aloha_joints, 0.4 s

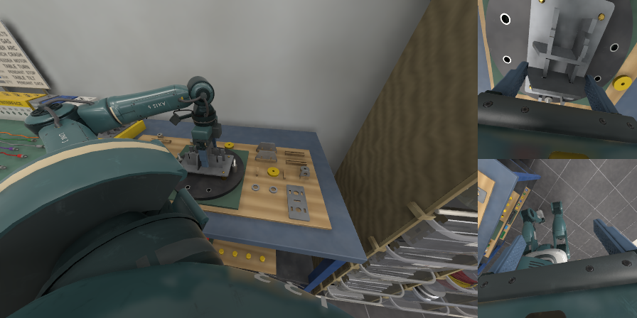R joints 124 46 -73 111 -49 116 -101, 303 -180 344, 0 0 -100, 0 -100 0, 110. L joints 96 102 -89 122 -87 97 -30, 291 455 101, 0 1 -100, 77 64 0, 89. Torso joints 351. Base. Head 49 40. Camera 85 64 439, 50 58 -64, 76 -65 0
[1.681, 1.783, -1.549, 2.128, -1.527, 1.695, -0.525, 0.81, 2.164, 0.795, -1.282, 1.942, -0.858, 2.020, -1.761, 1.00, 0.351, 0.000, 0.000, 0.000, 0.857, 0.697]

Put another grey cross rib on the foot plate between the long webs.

[1.677, 1.788, -1.553, 2.132, -1.530, 1.689, -0.527, 0.72, 2.164, 0.795, -1.282, 1.942, -0.858, 2.020, -1.761, 1.00, 0.351, 0.000, 0.000, 0.000, 0.856, 0.697]
